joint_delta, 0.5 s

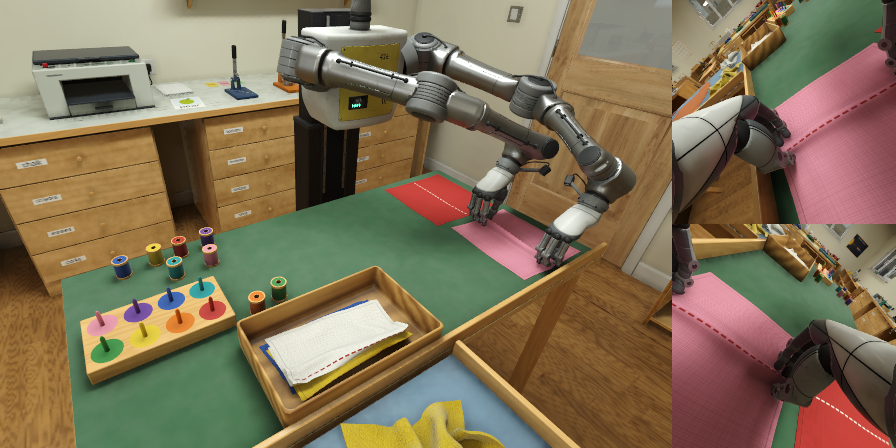R joints 94 -8 -103 42 -84 101 -24, 550 132 776, 0 0 -100, 0 -100 0, 18, tips 14 24 134, 25 61 135, 7 56 135, -11 56 131. L joints 74 34 -75 53 121 -62 -69, 756 131 777, 0 1 -100, -1 100 1, 21, tips 16 -36 135, 25 -77 135, 7 -70 135, -11 -54 131. Torso joints 644. Base. Camera 1099 -759 1360, -69 47 -55, 54 84 4

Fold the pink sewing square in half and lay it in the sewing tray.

R499499500500500498501482t506546482i495476489m499486492r500495500 L496500501502501502499479t505460481i498524493m499514495r500487500 B500500500
